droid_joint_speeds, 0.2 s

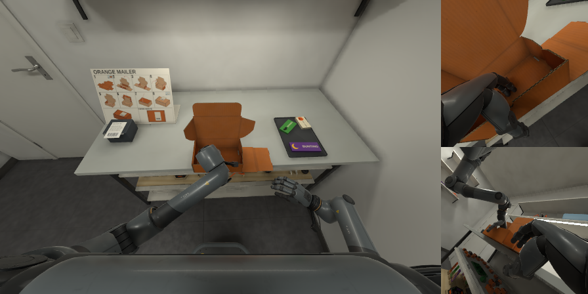R joints -18 28 9 82 134 -83 -111, 377 -253 804, 44 77 -46, 22 40 89, 49, tips 17 14 124, 27 80 125, 6 79 125, -16 80 121. L joints 13 16 -49 109 -6 -86 55, 476 22 843, -9 1 -100, -100 -1 9, 78, tips 16 0 124, 28 -93 124, 6 -94 125, -17 -93 121. Torso joints 696. Base. Head 0 52. Camera 120 0 1444, 62 0 -79, 0 -100 0

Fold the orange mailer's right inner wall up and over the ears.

[0.61, -0.19, -0.05, -1.23, -0.07, -0.49, -0.53, 0.49, 0.000, 0.000, 0.000, 0.000, 0.000, 0.000, 0.000, 0.000, 0.000, 0.000, 0.000, 0.000, 0.00, 0.00, 0.00, 0.00, 0.00, 0.00, 0.00, 0.13, 0.000, 0.000, 0.000, 0.000, 0.000, 0.000, 0.000, 0.005, 0.002, 0.000, 0.000, 0.000, 0.001, 0.000, 0.000, 0.00, 0.00, 0.00]
